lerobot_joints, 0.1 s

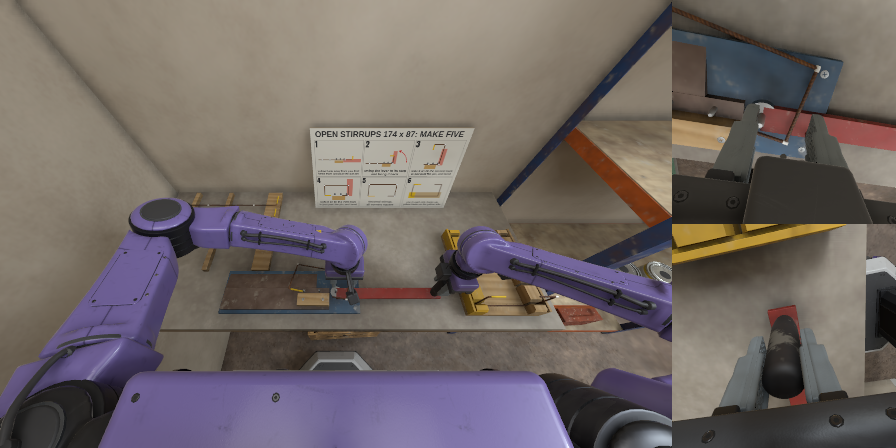R joints 110 84 48 136 -80 -87 -10, 338 -293 80, 1 0 -100, -100 1 -1, 30. L joints 81 17 77 109 -75 -93 122, 358 -22 58, 0 0 -100, 0 -100 0, 44. Torso joints 828. Base. Head 0 55. Camera 123 0 683, 57 0 -82, 0 -100 0
{"right_j1.pos": 109.9, "right_j2.pos": 84.3, "right_j3.pos": 48.0, "right_j4.pos": 136.4, "right_j5.pos": -80.1, "right_j6.pos": -87.3, "right_j7.pos": -10.3, "right_grip.pos": 32, "left_j1.pos": 81.4, "left_j2.pos": 17.4, "left_j3.pos": 76.7, "left_j4.pos": 109.1, "left_j5.pos": -75.5, "left_j6.pos": -93.0, "left_j7.pos": 121.5, "left_grip.pos": 47, "t1.pos": 827.6, "forward.pos": 0.0, "left.pos": 0.0, "turn_left.pos": 0.0, "pan.pos": -0.1, "tilt.pos": 55.0}

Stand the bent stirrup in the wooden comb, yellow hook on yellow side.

{"right_j1.pos": 109.9, "right_j2.pos": 84.3, "right_j3.pos": 48.0, "right_j4.pos": 136.5, "right_j5.pos": -79.9, "right_j6.pos": -87.4, "right_j7.pos": -10.4, "right_grip.pos": 28, "left_j1.pos": 81.2, "left_j2.pos": 17.1, "left_j3.pos": 76.8, "left_j4.pos": 108.6, "left_j5.pos": -75.5, "left_j6.pos": -93.0, "left_j7.pos": 120.6, "left_grip.pos": 47, "t1.pos": 827.2, "forward.pos": -0.1, "left.pos": 0.0, "turn_left.pos": 0.0, "pan.pos": -0.1, "tilt.pos": 54.9}
